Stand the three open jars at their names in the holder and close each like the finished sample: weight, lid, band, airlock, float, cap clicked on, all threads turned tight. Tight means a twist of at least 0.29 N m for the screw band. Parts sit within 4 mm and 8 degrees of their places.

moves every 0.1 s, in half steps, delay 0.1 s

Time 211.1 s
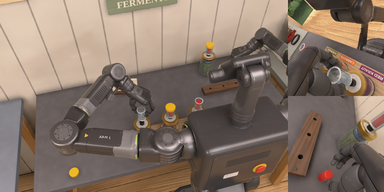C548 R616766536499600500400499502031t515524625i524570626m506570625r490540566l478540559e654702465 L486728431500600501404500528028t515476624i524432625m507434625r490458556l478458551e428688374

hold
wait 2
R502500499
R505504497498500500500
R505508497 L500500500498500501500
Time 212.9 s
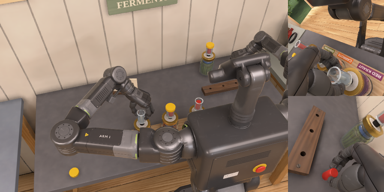C548 R616771535500600499400500502016t515531625i524561626m506562626r490540566l478540559e652705466 L486734431499600499404499528028t515476624i525432625m506434625r490457555l478458551e428690375

Rt502516495i498492497m500495497r500500498l501500498 L500508498
Rt502522493i498490496m500493496r500500497 L500504498
Rt502517495i499491497m500494497l501500497
Rr500500497
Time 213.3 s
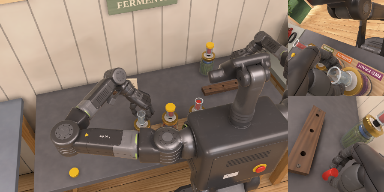C548 R616771535500600499400500502013t515533624i524561626m506561625r490540564l479540558e652705466 L486736431499600499404499528028t515476624i525432625m506434625r490457555l478458551e428690375

Rm499493497r500500497l500500498
R500498498t502517495i498491497r500500497l500500498
Rt502517494r500500497l500500498
Ri498490497r500500497l500501498
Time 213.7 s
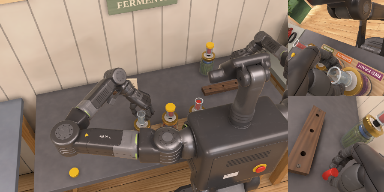C548 R616771535500600499400500502013t515533624i524561626m506561625r491540561l479540555e652705466 L486736431499600499404499528028t515476624i525432625m506434625r490457555l478458551e428690375

Rt503518494l500501498 L499500496
Ri498490496m500492497r500501498l500501498
Ri498489496l500501498
Rt502518494
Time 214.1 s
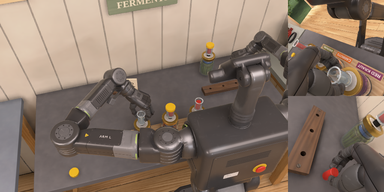C548 R616771535500600499400500502013t515533624i524561626m506561625r491540558l479541552e652705466 L486736431499600499404499528028t515476624i525432625m506434625r490457555l478458551e428690375

Rt502519493r499501499l500501499
Rm500491496 Lt502481495
R495484495t503520493i497489496r499501499 Lt501491498i499504499m500505498
R490466489i497488496r500502499 Lt500501500i500499500m500500501
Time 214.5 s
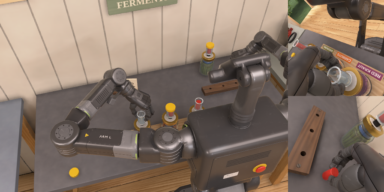C548 R616771535500600499400500502013t515533624i524560626m506561625r490541557l478542551e652705466 L486736431499600499404499528028t515476624i525432625m506434625r490457555l478458551e428690375

R473450477502496500500 Lm500499500
R452442459500494500500t503521493 Lt500501500i500498500m500498500
R428442441500490500500e537462482 Lt500501500i500498500m500498499
R411440427500488500500e530460487 L499498498t500503500i500497500m500497500
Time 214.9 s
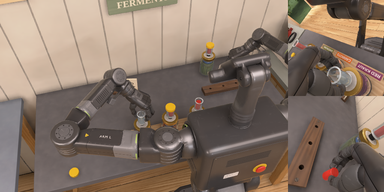C548 R609762530500600500400500499013t515533624i524561626m506561625r490543556l478542551e658701464 L486736431499600499404499528032t515478624i525430625m506432625r490457555l478458551e428690375

R399442417500486502500e521464489 L500484498t500506500i500494500m500492500r500501502l500501501
R395444415500486502500e507470498 L500462498t500505500i499495500r500502506l501502505
R393448414500486502500e495474505 L497436497r500501505l500502504
R391450414500484502500e483474512 L491416496t501500500m500499500r500501507l500502506
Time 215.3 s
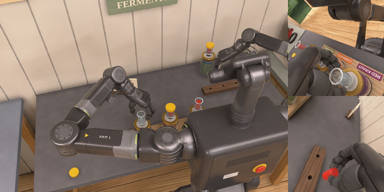C548 R590752515500600500401500490013t515533624i524561626m506561625r490543556l478542551e662694462 L486731431499600499404499528044t515483624i524424625m506424625r490459559l479460554e428690375

R393452414500484502500 L464428481500498500500t500504500i500495500m500495500l500501504
R394450412500484502500 L426458459500496500500r500501504l501500504
R394452412500484500500 L395500441
R392452412500482500500e446472526 L386534435498496500500m500499500r500500501l500500501
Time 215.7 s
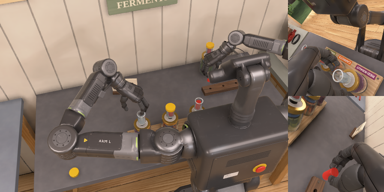C548 R572744500499600500402499480013t515533624i524561626m506561625r490543556l478542551e658689464 L479720428499600500404499527050t515486624i524420625m506420625r490460565l479461558e427688369

R390454411500482502500e436466527 L386556437498496500500
R393456414500482502500e430468526 L391566440500494500500
R393458414500482502500e420472526 L394570443500494500500
R395458415500482502500e410472523 L396572444500494502500
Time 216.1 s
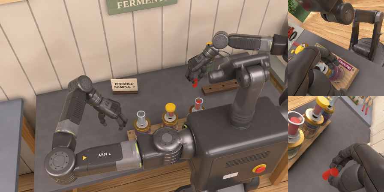C548 R551735483499600500405500469013t515533624i524561626m506561625r490543556l478542551e646683469 L457729416500600499403500523053t515487624i524419625m506419625r490460566l478461559e429690351

R395458415500484502500e407466518 L398574446500496502500
R394458412500484502500e400466513 L398576446500496502500
R394460412500484502500e391466506 L398578444500496500500
R393462414500484502500 L402580445500494500500
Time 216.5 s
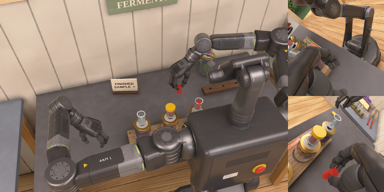C548 R527726464499600500410499457013t515533624i524561626m506561625r490543556l478542551e628677473 L434746403500600499402501520053t515487624i524419625m506419625r490460566l478461559e431691341

R393462414500484502500 L408580449
R394464412500486502500e381476483 L414578454501496502500
R395468415500486502500e381478475 L427572462
R402472420500488502500e386482468 L444564470500498502500
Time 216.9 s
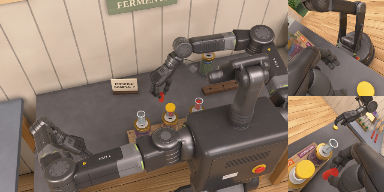C548 R506720447499600500415499448013t515533624i524561626m506561625r490543556l478542551e606672471 L416762393501600500401501516053t515487624i524419625m506419625r490460566l478461559e431691341

R414480430500490502500e397492466 L462552480500498502500
R430490442500492502500e415496467 L478542488
R447500456500494502500e432506473 L491526494
R464510469e451506480
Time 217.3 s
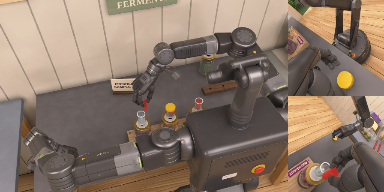C548 R489717434499600499418499442013t515533624i524561626m506561625r490543556l478542551e587669465 L408773390501600500401501515053t515487624i524419625m506419625r490460566l478461559e430692345

R481512483500498500500e470510488
hold
hold
hold
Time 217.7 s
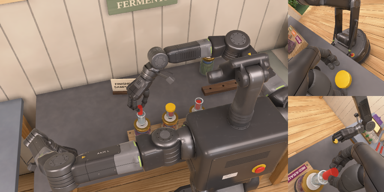C548 R485718430499600499419499441013t515533624i524561626m506561625r490543556l478542551e581670463 L408773389500600500401500515053t515487624i524419625m506419625r490460566l478461559e430692346

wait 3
R504500501 L503496503
hold
hold
R504498501
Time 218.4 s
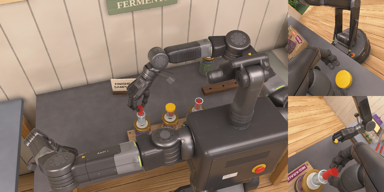C548 R486719431499600499419499441013t515533624i524561626m506561625r490543556l478542551e581671463 L408773390500600500401500515053t515487624i524419625m506419625r490460566l478461559e430692346

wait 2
L504498501
L503500503
L505504503
R504502501 L504506501
R506504499500500502500 L502508500
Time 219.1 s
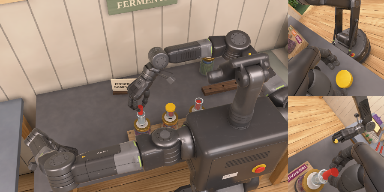C548 R486719431499600499419499441013t515533624i524561626m506561625r490543556l478542551e581671463 L409774390500600500401500515053t515487624i524419625m506419625r490460566l478461559e430692347

R506508499 L502508500
R504508501 L502508500
R502510500 L502506499
R502510499 L502506499
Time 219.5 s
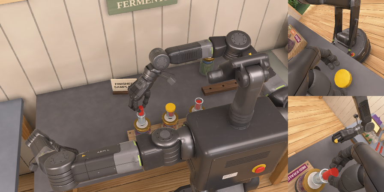C548 R486720431498600499419498441013t515533624i524561626m506561625r490543556l478542551e582672464 L409775390500600500401500515053t515487624i524419625m506419625r490460566l478461559e429692348

R502510499 L502508500
R502510499 L502508500t500496500i500504500m500503500
R502510500 L502508500t500495500i500505500m500505500
R502510500 L502506500t500495500m500505500
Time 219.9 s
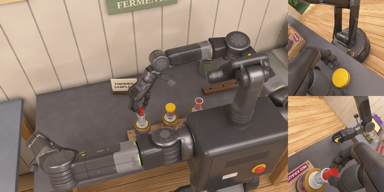C548 R486723431498600499419498441013t515533624i524561626m506561625r490543556l478542551e582673464 L409778390500600500401500515052t515486624i524420625m506420625r490460566l478461559e429693349

R502510500t502520492i498487495 Lt500496500i500505500m500505500
R502510500 Lt500496500m500505500
R502510500 Li500504500m500505500
R502510500 Lt500501500i500504500m500505500
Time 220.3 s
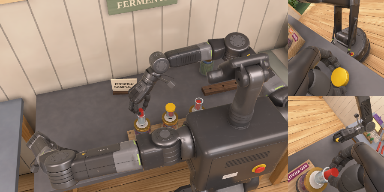C548 R486725431498600499419498441013t514533624i524560625m506561625r490543556l478542551e581674464 L409779390500600500401500515040t515481624i524426625m506426625r490460566l478461559e429693349

R504510499 Lt501497499i499501500m500501499
R504508499 Lt501487498i499503500m500504499r500500498l501500498
R502504500 Lt502478496i499506499m500506498r500500497
Lt501479495i499509498m500509497l501500497
